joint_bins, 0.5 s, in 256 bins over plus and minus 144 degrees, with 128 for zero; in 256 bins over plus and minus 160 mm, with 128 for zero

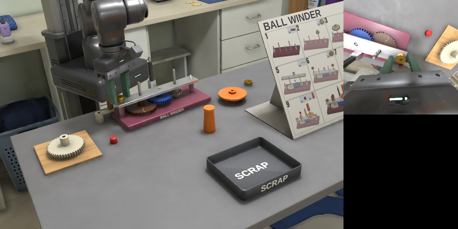R joints 27 35 94 0 51 149, 433 -267 80, 0 0 -100, 8 -100 0, 42. Torso joints 487. Camera 1176 -895 543, -58 65 -48, 77 63 -7

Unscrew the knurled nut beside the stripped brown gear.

128 128 128 128 128 128 1 128
